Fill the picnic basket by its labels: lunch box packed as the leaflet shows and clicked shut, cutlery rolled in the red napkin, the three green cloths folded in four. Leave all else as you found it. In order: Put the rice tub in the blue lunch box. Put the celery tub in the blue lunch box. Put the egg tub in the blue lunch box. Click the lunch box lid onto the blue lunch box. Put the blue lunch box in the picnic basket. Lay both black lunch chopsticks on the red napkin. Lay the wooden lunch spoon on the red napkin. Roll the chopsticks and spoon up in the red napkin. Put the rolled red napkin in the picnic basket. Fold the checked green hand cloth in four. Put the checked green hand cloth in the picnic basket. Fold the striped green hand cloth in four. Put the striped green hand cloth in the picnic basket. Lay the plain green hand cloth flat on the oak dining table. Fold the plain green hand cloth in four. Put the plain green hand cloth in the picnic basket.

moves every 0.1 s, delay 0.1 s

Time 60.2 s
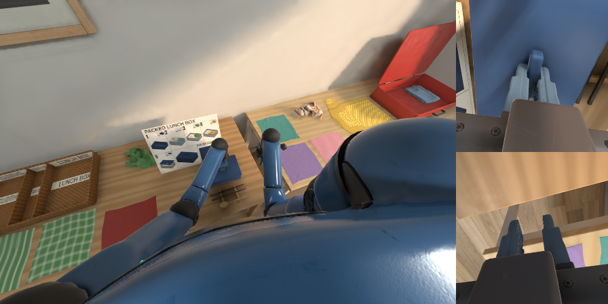C559 R549692352500600500473500596027e548652274 L492703347500600500528500404013e465638273

hold
hold
L501497499
L501496499
hold
L500497499
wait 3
L497492498
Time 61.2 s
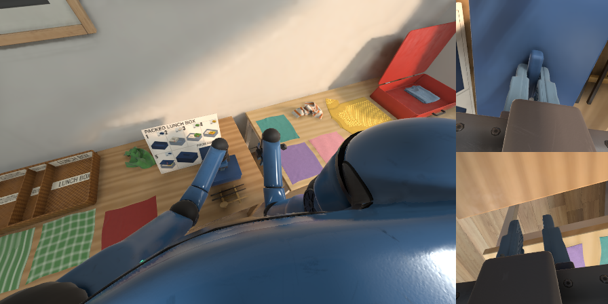C559 R549692352500600500473500596027e548652274 L493703347500600500528500404013e465638272

L494486496
L492481495500499500500
L491479495
L490478494500499500500
L490477493
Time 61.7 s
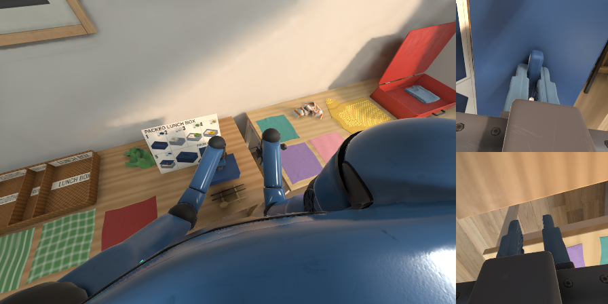C559 R549692352500600500473500596027e548652274 L489696345500600499529499404013e463640270

L490476494500499500500
L491478495500498500500
L492482495
L494485496
L496490498
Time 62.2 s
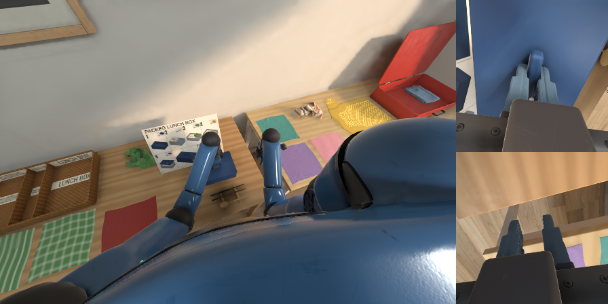C559 R549692352500600500473500596027e548652274 L484685342500600499531499405013e460642267

L499495499
hold
hold
hold
B500501500
B500508500
